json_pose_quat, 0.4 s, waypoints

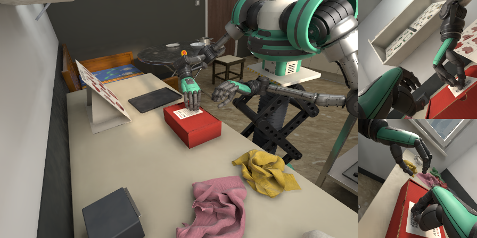R 417 49 886, 1 21 -98, -4 98 21, 0, tips 13 41 121, 22 49 125, 3 50 125, -12 51 122, -27 53 109. L 351 131 942, 82 23 -53, -54 -2 -84, 31, tips 15 -24 124, 21 -70 125, 4 -70 125, -12 -71 122, -27 -73 110. Base. Camera 629 749 1298, -15 -83 -54, -97 23 -8
{"right": {"position": [0.417, 0.049, 0.886], "rotation": [0.006, -0.021, 0.994, 0.107], "gripper": 0.000, "thumb": [0.013, 0.041, 0.121], "index": [0.022, 0.049, 0.125], "middle": [0.003, 0.050, 0.125], "ring": [-0.012, 0.051, 0.122], "little": [-0.027, 0.053, 0.109]}, "left": {"position": [0.351, 0.131, 0.942], "rotation": [0.403, -0.663, 0.571, -0.269], "gripper": 0.031, "thumb": [0.015, -0.024, 0.124], "index": [0.021, -0.070, 0.125], "middle": [0.004, -0.070, 0.125], "ring": [-0.012, -0.071, 0.122], "little": [-0.027, -0.073, 0.110]}, "base": [0.000, 0.000, 0.000]}

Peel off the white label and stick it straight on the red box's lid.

{"right": {"position": [0.414, 0.048, 0.876], "rotation": [0.001, -0.021, 0.994, 0.104], "thumb": [0.018, 0.068, 0.109], "index": [0.021, 0.035, 0.118], "middle": [0.004, 0.042, 0.121]}, "left": {"position": [0.352, 0.132, 0.942], "ring": [-0.012, -0.070, 0.122]}}
